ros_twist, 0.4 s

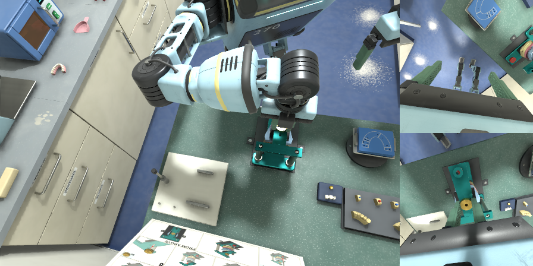R 490 -155 142, 1 1 -100, 47 88 1, 24. L 419 112 214, 0 0 -100, 0 -100 0, 110. Base. Camera 725 -340 733, -43 -4 -90, 24 96 -15

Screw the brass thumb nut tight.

right_twist: {linear: {x: 0.000, y: 0.000, z: 0.000}, angular: {x: 0.00, y: 0.02, z: -2.12}}
right_gripper: {position: 0.016}
left_twist: {linear: {x: 0.000, y: 0.000, z: 0.000}, angular: {x: 0.00, y: 0.00, z: 0.00}}
left_gripper: {position: 0.110}
cmd_vel: {linear: {x: 0.000, y: 0.000}, angular: {z: 0.000}}
